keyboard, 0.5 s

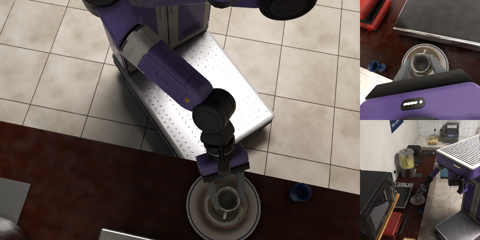R 119 906 116, 18 79 -59, -95 0 -30, 57. Camera 1005, 0 94 34, 100 0 0

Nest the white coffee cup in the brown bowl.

> a1 f26 x10
